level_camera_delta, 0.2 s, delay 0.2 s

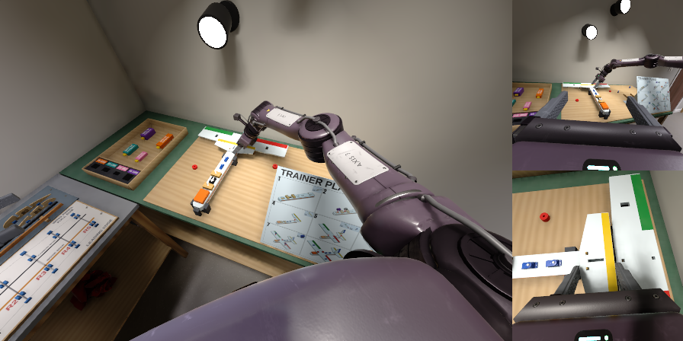R -88 583 634, -51 84 18, 34 0 94, 66. L -508 332 154, 66 7 75, 75 -10 -65, 110. Base. Head -20 50. Camera 660, 0 77 64, 100 0 0

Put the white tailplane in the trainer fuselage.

R500500500500500500514 L500500500 B500500500
